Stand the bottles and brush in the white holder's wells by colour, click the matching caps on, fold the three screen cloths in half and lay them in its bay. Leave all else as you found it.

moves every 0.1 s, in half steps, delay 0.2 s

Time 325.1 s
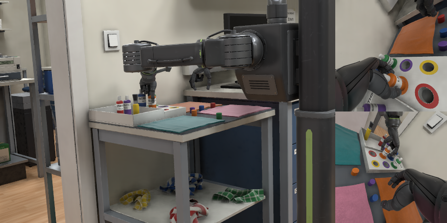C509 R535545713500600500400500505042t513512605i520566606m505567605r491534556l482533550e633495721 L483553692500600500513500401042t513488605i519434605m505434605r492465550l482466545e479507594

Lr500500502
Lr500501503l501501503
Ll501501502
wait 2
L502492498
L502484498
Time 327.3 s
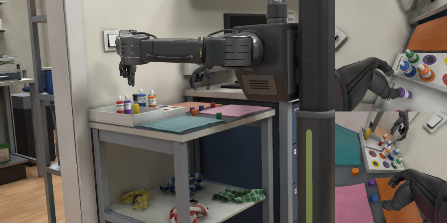C509 R535545713500600500400500505042t513512605i520566606m505567605r491534556l482533550e633495721 L461535686500600500520500402041t513487605i519434605m505433605r492466555l482467550e478500590

L489570496
L498568498500498500500
L500562498e501524504
L502550498
L502540498
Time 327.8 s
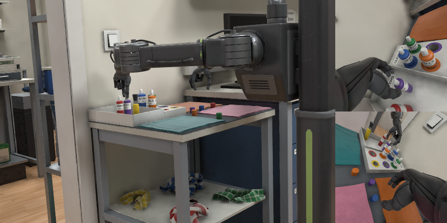C509 R535545713500600500400500505042t513512605i520566606m505567605r491534556l482533550e633495721 L457549685500600500521500402041t513488605i519434605m505433605r492466555l482467550e477507589

L502530498
L502520498
L502512498
hold
hold
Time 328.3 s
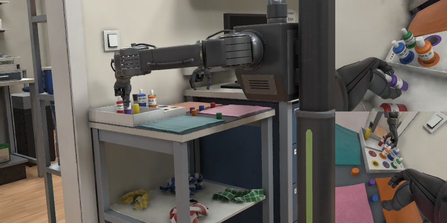C509 R535545713500600500400500505042t513512605i520566606m505567605r491534556l482533550e633495721 L457555685500600500521500402041t513488605i519434605m505433605r492466555l482467550e477509589

hold
Lt500495500i500505500m500505500
hold
Li500505500
Lt500495500i500505500m500505500
Lt500496500i500505500m500505500
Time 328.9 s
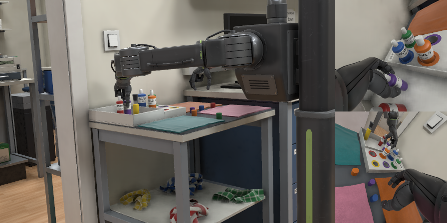C509 R535545713500600500400500505042t513512605i520566606m505567605r491534556l482533550e633495721 L457556685500600500521500402033t513483605i519438605m505438605r492466555l482467550e477509589

Lt500495500i500505500
Lt500495500i500505500m500505500
Lt500500499i500501500m500505500
hold
Lt500489498i500505499m500502499
